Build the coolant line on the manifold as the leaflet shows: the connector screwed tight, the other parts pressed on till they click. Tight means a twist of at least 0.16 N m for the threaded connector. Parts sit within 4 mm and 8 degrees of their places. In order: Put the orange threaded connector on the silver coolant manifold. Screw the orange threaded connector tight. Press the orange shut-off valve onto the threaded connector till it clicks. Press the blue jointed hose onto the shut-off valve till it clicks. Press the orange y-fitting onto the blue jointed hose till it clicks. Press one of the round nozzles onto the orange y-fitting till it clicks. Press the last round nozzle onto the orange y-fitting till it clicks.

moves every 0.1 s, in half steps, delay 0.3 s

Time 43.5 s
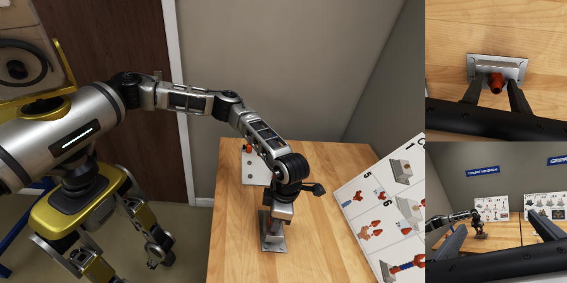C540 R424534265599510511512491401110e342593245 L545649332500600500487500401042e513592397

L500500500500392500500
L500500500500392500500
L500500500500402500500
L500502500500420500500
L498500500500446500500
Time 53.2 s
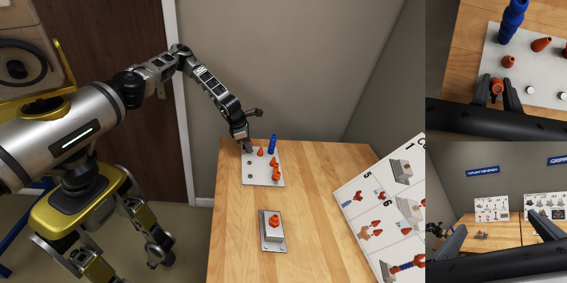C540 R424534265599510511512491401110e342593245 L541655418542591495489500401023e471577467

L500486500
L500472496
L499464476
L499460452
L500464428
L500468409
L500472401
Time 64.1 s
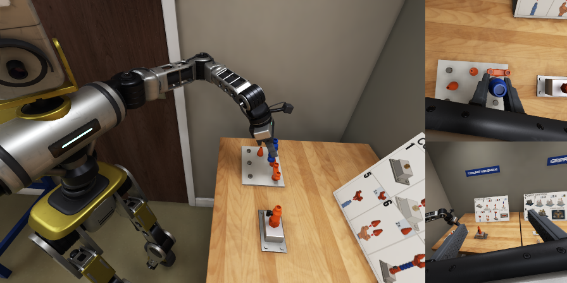C540 R424534265599510511512491401110e342593245 L554630385543590489475500403024e493581452

L473472402e546490425
L473474402e542486421
L474478404500502500500
L477484414
L482488429
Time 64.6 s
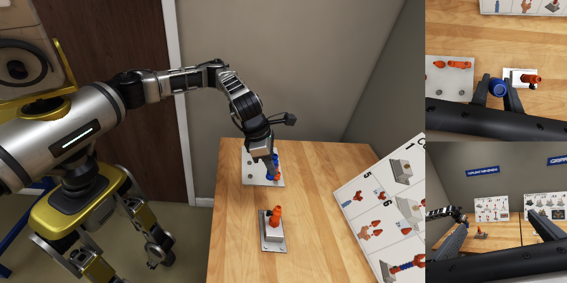C540 R424534265599510511512491401110e342593244 L547622358543590489474500403024e506581433

L489494449
L493498469
L497500486
hold
L500500500
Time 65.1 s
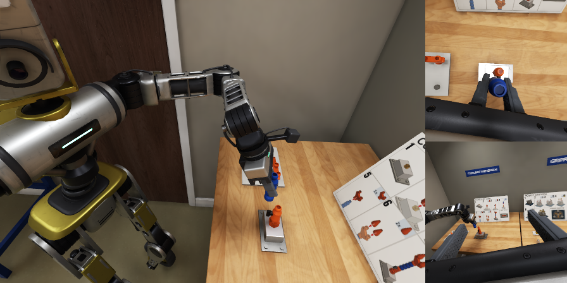C540 R424534265599510511512491401110e342593244 L541618335543590488473500404024e513579414

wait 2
L508500497
L515500492
L525504489
L531506487
L523512489
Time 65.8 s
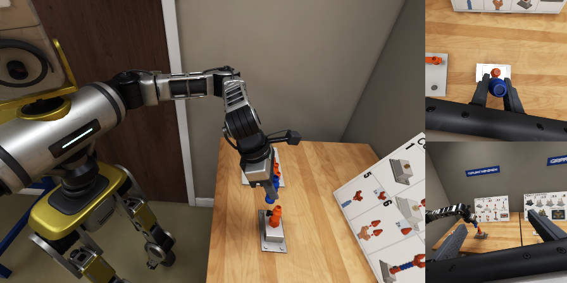C540 R424534265599510511512491401110e342593244 L541618334543590488473500404024e513579412

L512516495
L506514499
L502512500
L500512500
L500514500
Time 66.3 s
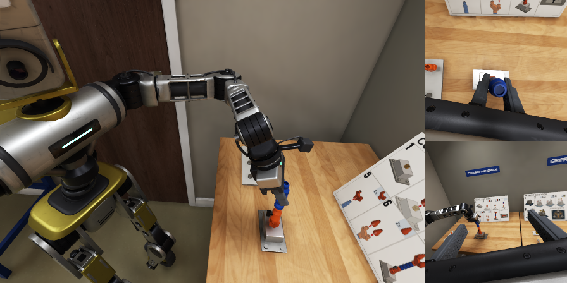C540 R424534265599510511512491401110e342593244 L547621331543590488473500404024e514580409

L500516500
L500516500
L502516500
L502520500
hold
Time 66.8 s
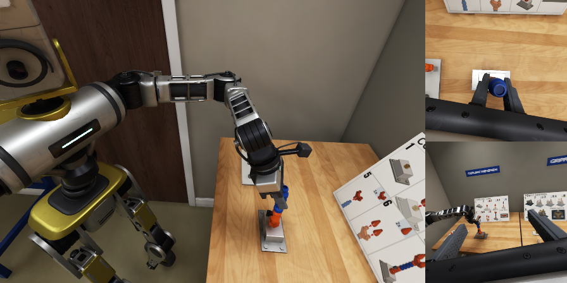C540 R424534265599510511512491401110e342593244 L547624331543590488473500404024e514582409

L504520500
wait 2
L502508500
L502500500
L502498500
hold
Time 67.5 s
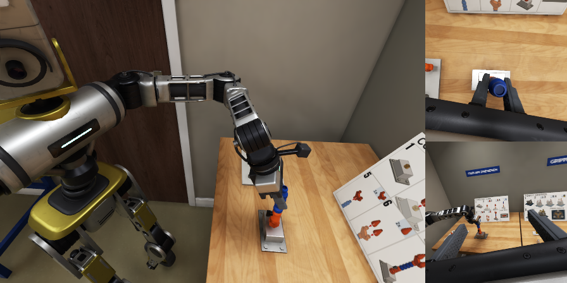C540 R424534265599510511512491401110e342593245 L547624331543589488473500404024e514582409

L500496500
hold
L500496500500500500516
hold
L500498500
hold
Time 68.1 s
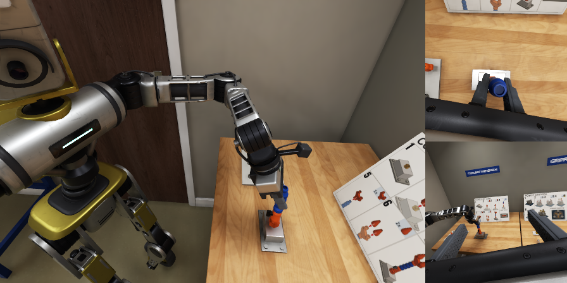C540 R424534265599510511512491401110e342593244 L547624331542590488473500404024e514582409

hold
hold
L488494503
L475484509
L462474516
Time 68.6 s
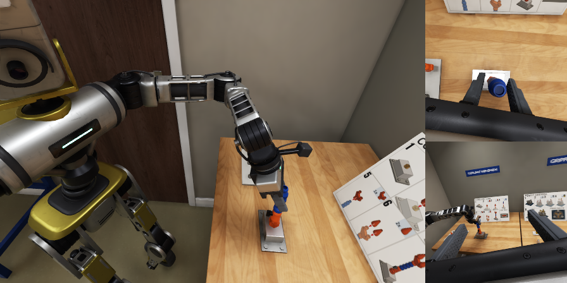C540 R424534265599510511512491401110e342593244 L547624331543590488473500404040e514582409

L452474525e497480526
L465486546500498500500e491488543
L485502566500494500500e485500562
L509520584500492502500
L526534592500490502536
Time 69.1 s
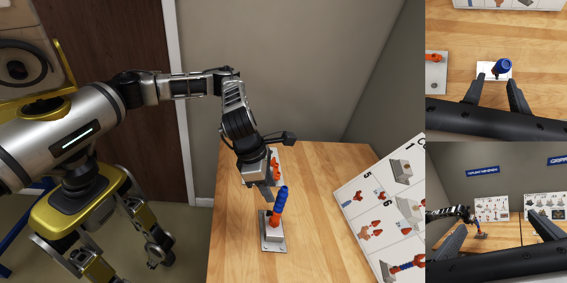C540 R424534265599510511512491401110e342593244 L538618336543590488473500404040e513579413

L536542593500490500500
L540546588500490500500
L543550586500490502500
L543552582502490500500
L536548571502492500500
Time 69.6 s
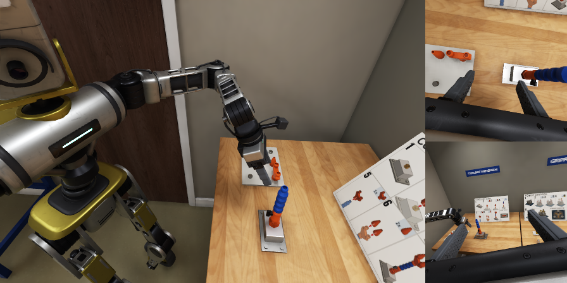C540 R424534265599510511512491401110e342593244 L543626360543590491482500402076e506582433

L530542557500492500500
L520534540
L509524525500498500500
L503510512500498500500
hold
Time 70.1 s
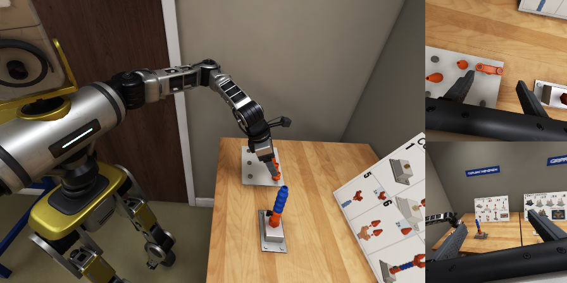C540 R424534265599510511512491401110e342593244 L553638378543590495489500401076e498585446

hold
L506512497
L514526499
L520540498
L522546498
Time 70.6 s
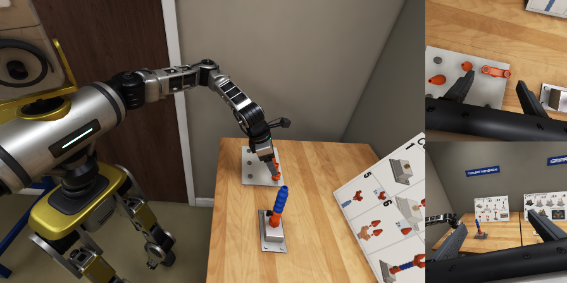C540 R424534265599510511512491401110e342593244 L554642381543590496491500400076e497585447

L518538498e510506485
L512524499
L506510501500498498500
L502506500
hold
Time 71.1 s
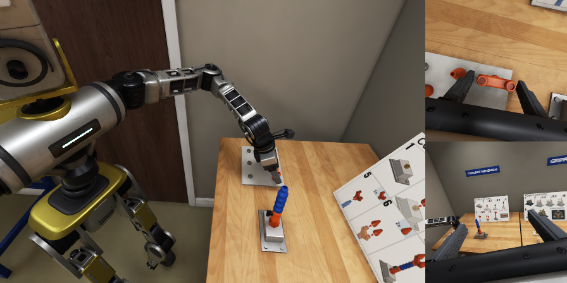C540 R424534265599510511512491401110e342593245 L559651381543590496491500400076e499588444

L500500500
L500500500500500500460
L500500500500500500460
L500500500500500500460
L500500500500500500490
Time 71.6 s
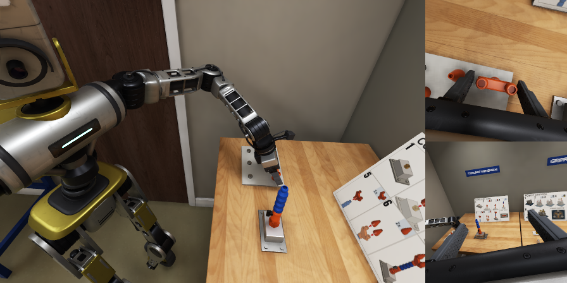C540 R424534265599510511512491401110e342593245 L560653381544590496492500400076e499588443

L500500500500500500490
L500500500500500500490
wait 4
L500486500
L498472498
L493454489
L489438475
L484428460
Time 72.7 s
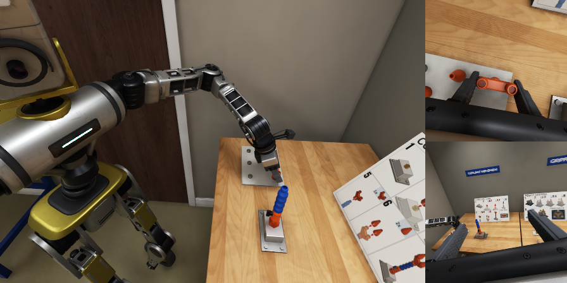C540 R424534265599510511512491401110e342593245 L560651381544590496492500400061e499588443

L478424448
L476424440
L473426438
L473428437e527474455
L473430435e527472451
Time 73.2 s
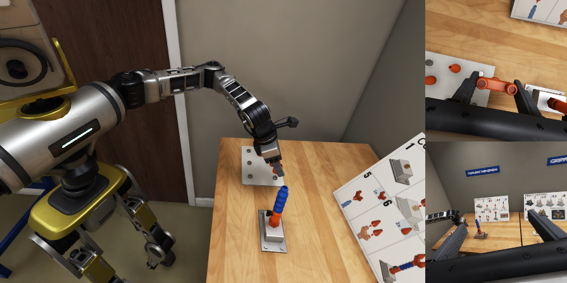C540 R424534265599510511512491401110e342593245 L555633371544590496491500400061e502584440

L473432433e526474441
L473434433e523468437
L472436431e521468431
L472442431
L475456436
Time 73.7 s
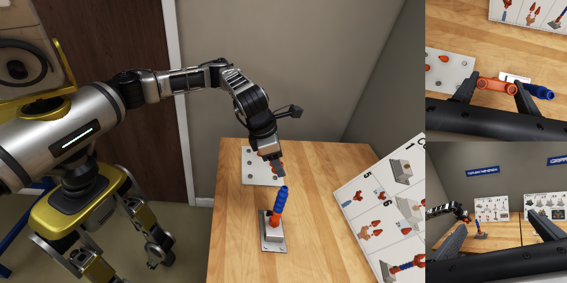C540 R424534265599510511512491401110e342593245 L548613353544590496491500400061e509578426

L478470446
L486486459
L491498473
L497502488
hold
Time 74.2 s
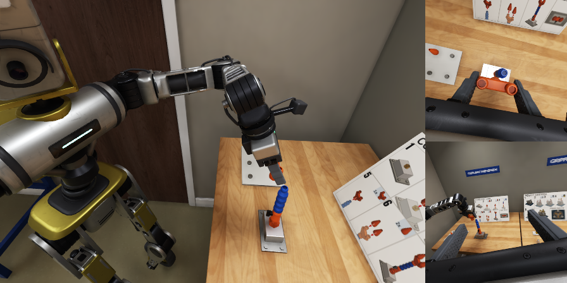C540 R424534265599510511512491401110e342593244 L541601336544590497492500400061e513571408

hold
hold
hold
L508500497
L516500496
L526504495
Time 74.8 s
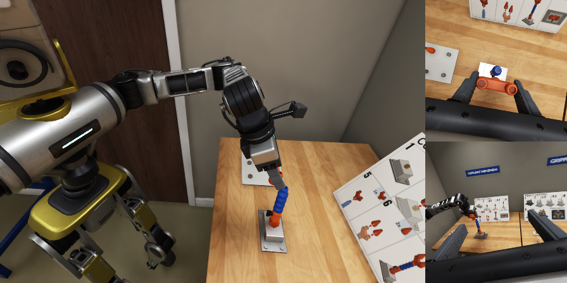C540 R424534265599510511512491401110e342593244 L540601333544590496492500400061e514570405

L531508493
L525512493
L514514497
L504514500
L500514500
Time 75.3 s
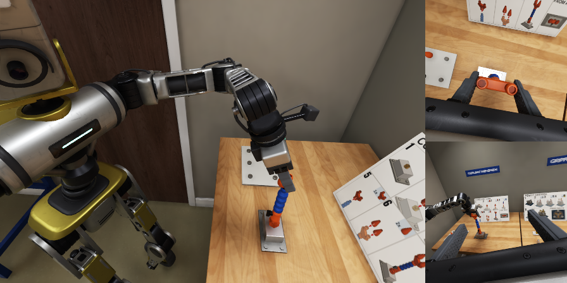C540 R424534265599510511512491401110e342593244 L546602332544590497492500400061e514571403

L500514500
L500514500
L500514500
L500514500
L500516500
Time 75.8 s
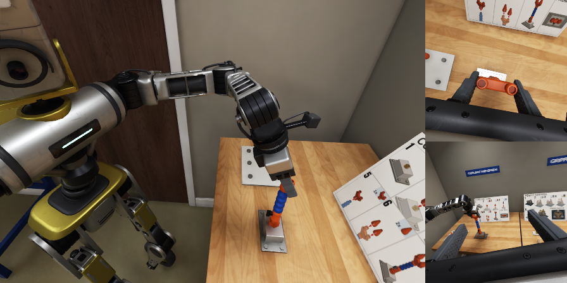C540 R424534265599510511512491401110e342593244 L547606332544590496492500400061e514573403

L502520500
hold
hold
L502510500
L502500500
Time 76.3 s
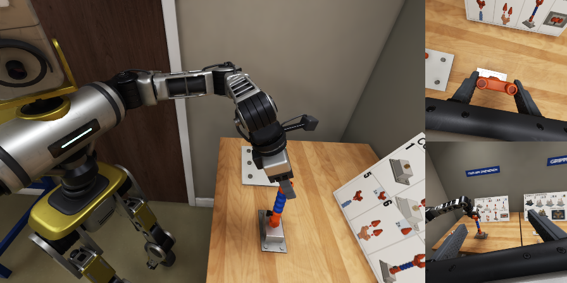C540 R424534265599510511512491401110e342593244 L547607332544590496492500400061e514574404

L502498500
hold
L500496500
hold
L500496500500500500515
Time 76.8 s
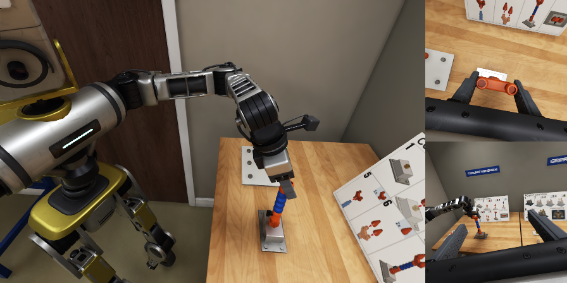C540 R424534265599510511512491401110e342593244 L547607332544590496492500400061e514574404

hold
hold
hold
hold
hold
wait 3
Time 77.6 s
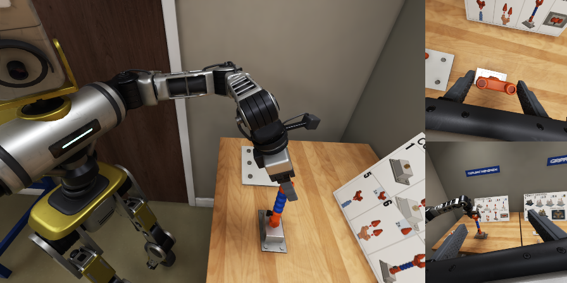C540 R424534265599510511512491401110e342593244 L547606332544590496492500400076e514573404

L488494501
L474486503
L459478508
L452478519
L461492544
L473512569
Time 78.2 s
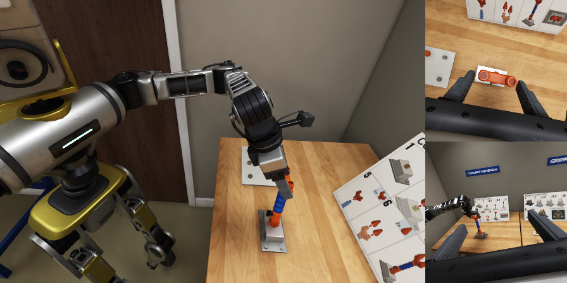C540 R424534265599510511512491401110e342593244 L543604332544590496491500400076e514573404

L487530586500498502500
L498540593500496502462
L506546596
L510548595500498500500e458518593
L512550593500496500500e451512592
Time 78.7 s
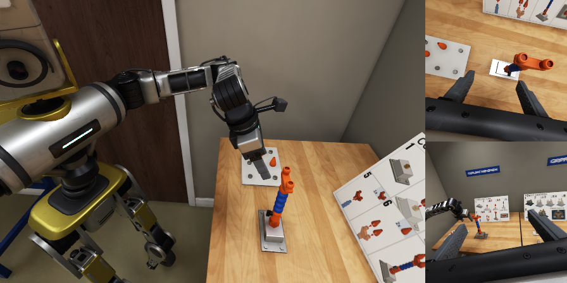C540 R424534265599510511512491401110e342593244 L535607349544590497492500400076e512574418

L512550593
L514550591500498500500
L516552591500496502500
L518554591
L520554588500498500500
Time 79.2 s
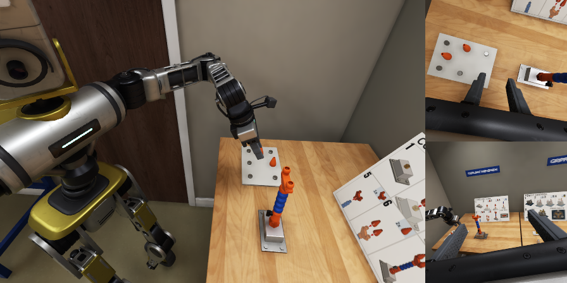C540 R424534265599510511512491401110e342593244 L538620375544590498495500400038e499579444

L520556588500496500500
L517556585
L516550575
L511544561500498500500
L506532542
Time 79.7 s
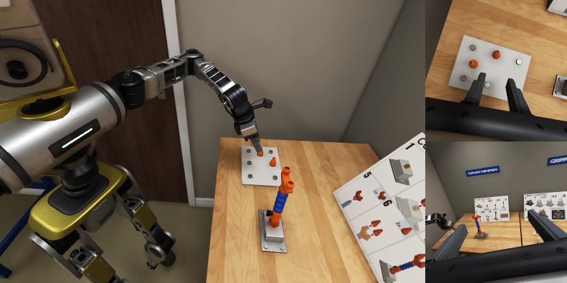C540 R424534265599510511512491401110e342593244 L544636400543590499498500400038e483580460

L505522524
L501510510
L500502504
L500500500
hold
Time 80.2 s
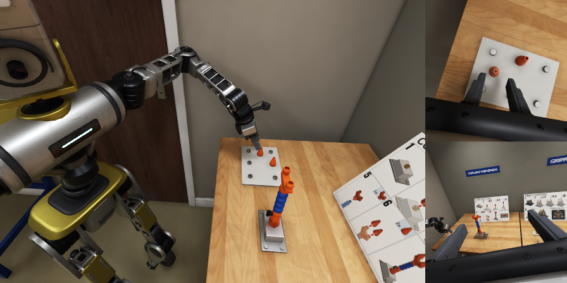C540 R424534265599510511512491401110e342593244 L546645413543590499499500400038e476579465

L502502500
L506512499
L512524501
L518538500
L522546500
L518538500
L510524501
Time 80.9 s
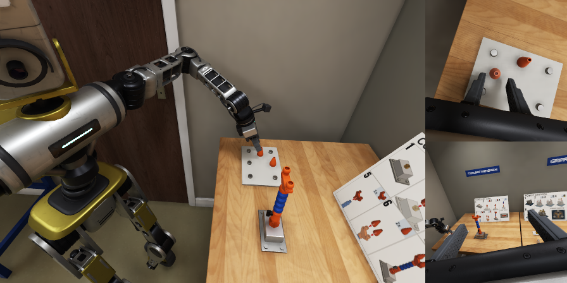C540 R424534265599510511512491401110e342593244 L548648413543590499499500400038e477579464

L506512501
hold
L500502500
L500500500502498498462
L500500500
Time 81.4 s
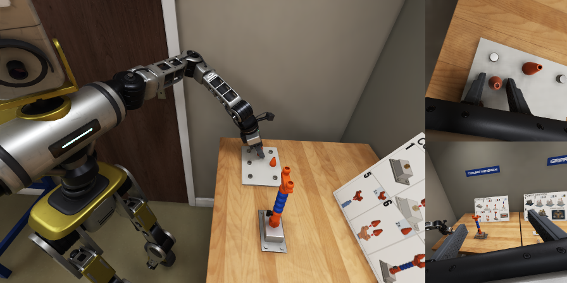C540 R424534265599510511512491401110e342593244 L551656413543590499499500400038e481582462

L500500498500500500500
hold
hold
hold
L500488500
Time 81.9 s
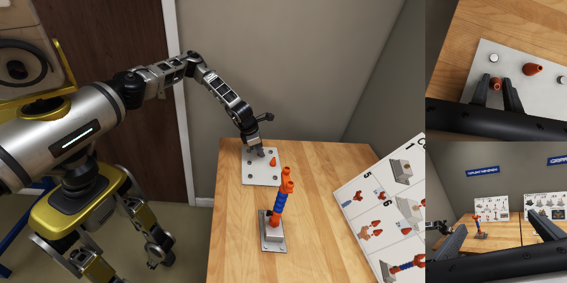C540 R424534265599510511512491401110e342593244 L552657413543590500500500400024e481582462

L500474498
L496454484500502500500
L494438466500504500500
L493430450500504500500
L491428437500506500500
L491428431500506502500
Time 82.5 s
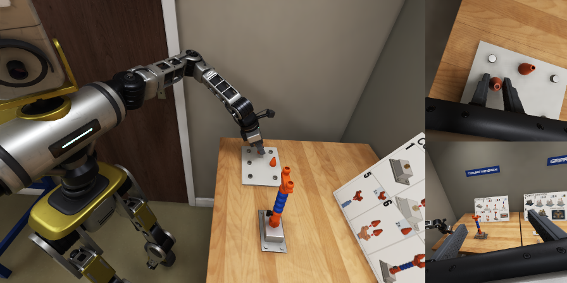C540 R424534265599510511512491401110e342593244 L551651411544590500499500400024e480581462

L490430429500506502500
Re500500500 L490432427500506500500e543492465
L490432427500506500500
L488432425500506500500
L488436423500506500500
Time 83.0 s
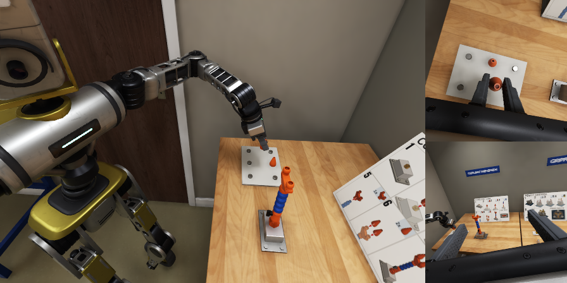C540 R424534265599510511512491401110e342593244 L549633396543590498494500400024e487581457

L490438421500506500500
L490440421500506500500
L489442419500506500500
L489442417498506500500e538468426
L489446415498506500500
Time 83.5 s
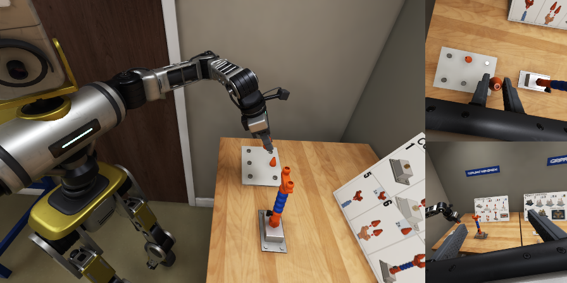C540 R424534265599510511512491401110e342593244 L545612373543590495488500401024e500578443

L489450415500506500500
L489456413500506498500
L488464411500506498500
L491480418500506500500
L493496432
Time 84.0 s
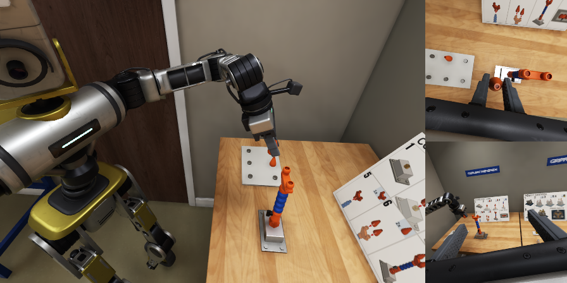C540 R424534265599510511512491401110e342593244 L542597350542590492482500402024e510570422

L497506454498504500500
L499510474
L501508490
hold
L500500500
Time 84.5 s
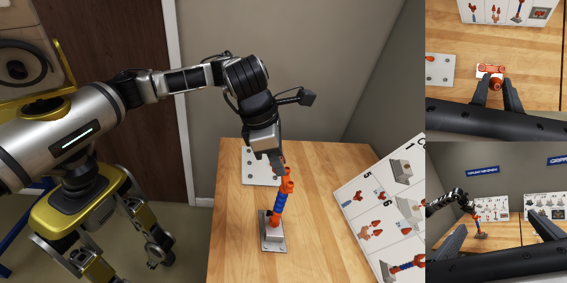C540 R424534265599510511512491401110e342593244 L539592330542590491478500402024e513566403

hold
L500500500
L506500497
L515502494
L525504491
L531506489
L523510489
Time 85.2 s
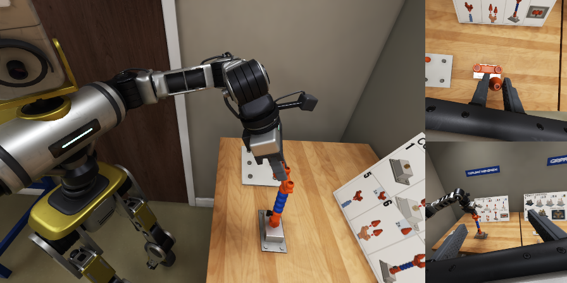C540 R424534265599510511512491401110e342593244 L540593328542590490477500403024e513567402

L513514495
L506514499
L502514500
L500514500
L500514500
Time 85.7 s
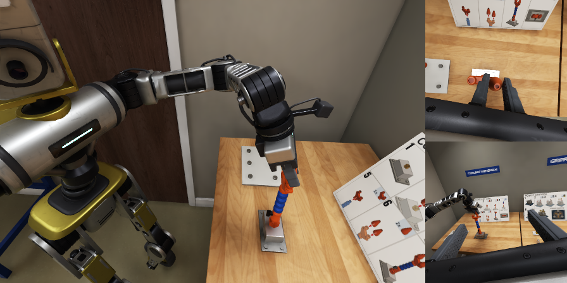C540 R424534265599510511512491401110e342593244 L546596326542590490477500403024e513568400

L500516500
L500520502
L500526502
L502528504
hold
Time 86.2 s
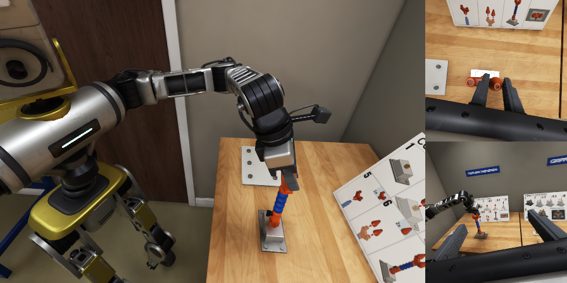C540 R424534265599510511512491401110e342593244 L546598326542590489477499403024e514569400

L502520504
hold
hold
L502508504
L500500504
L500498502
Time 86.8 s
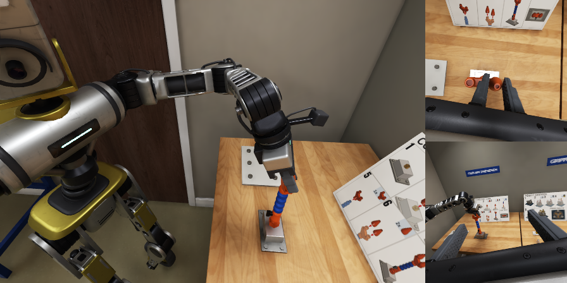C540 R424534265599510511512491401110e342593245 L546600326543590489477499403024e514570401

L500498500502500500500
hold
hold
hold
hold
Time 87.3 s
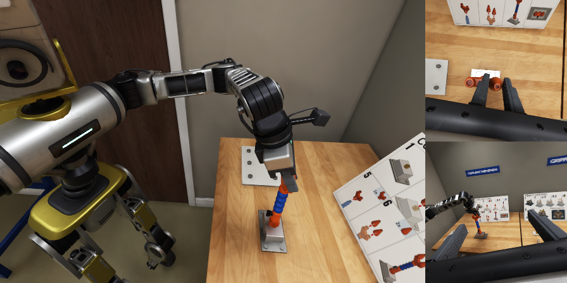C540 R424534265599510511512491401110e342593244 L546600326542590490477500403024e514570400

L500496500
hold
hold
L498496500500500500514
L498496500500500500509
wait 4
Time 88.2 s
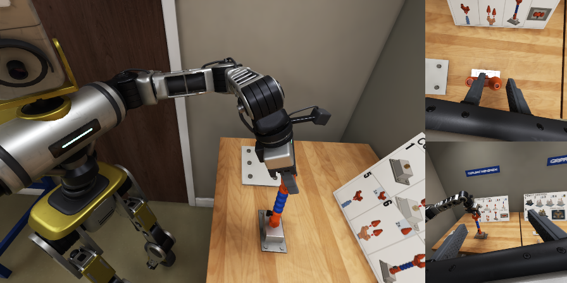C540 R424534265599510511512491401110e342593244 L546599326542590490477500403033e514570400

hold
hold
L500502500
hold
L500502500
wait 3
L490494503
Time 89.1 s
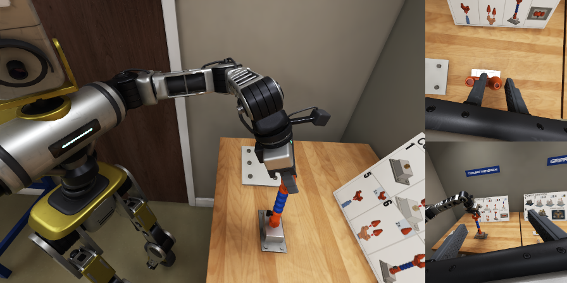C540 R424534265599510511512491401110e342593244 L546600326542590490477500403033e514570400

L477486507
L465480516
L463484526
L473500547
L489520570500498500500
L501536586500496500500
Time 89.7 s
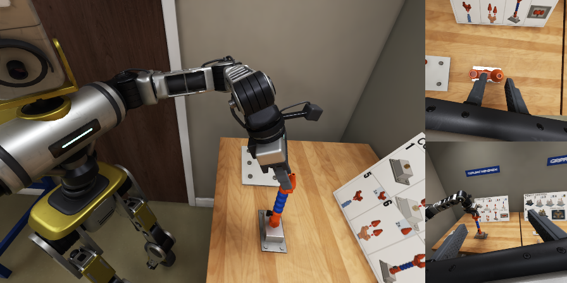C540 R424534265599510511512491401110e342593244 L541597328542590490477500403033e514569402

L508542592500496500505
L512546591e471520590
L514550591500498502500
L516552591500496502500
L518552589502496500500
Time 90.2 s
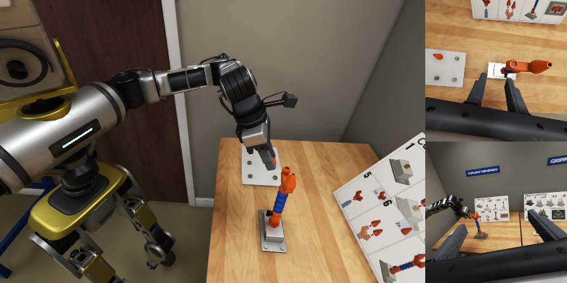C540 R424534265599510511512491401110e342593244 L539603347543590491479500402033e511574422

L519554586502496500500
L521556584500496500500
L523558582
L525560580500498500500
L526564576500496500500
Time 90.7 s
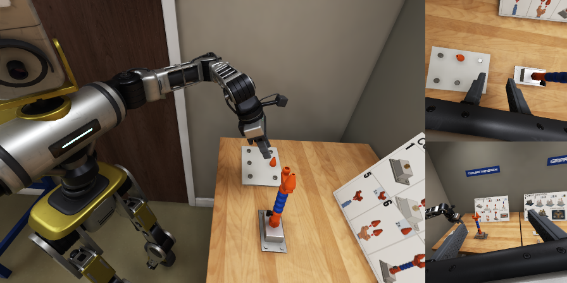C540 R424534265599510511512491401110e342593244 L544617372543590493483500402038e499579444

L528568569
L528564553500498498500
L526556535500496498500
L520542520
L513528507
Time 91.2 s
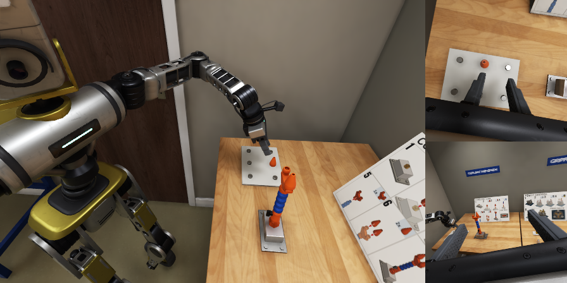C540 R424534265599510511512491401110e342593244 L551635394543590493485500401038e487581457

L506514501
hold
hold
hold
hold
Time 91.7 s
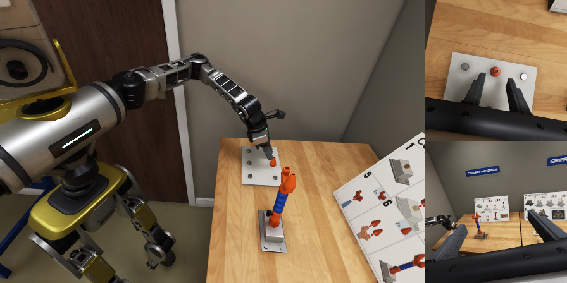C540 R424534265599510511512491401110e342593244 L556645399544590494487500401038e487583457

hold
L500498500
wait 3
L506512499
L512526499
L518538498
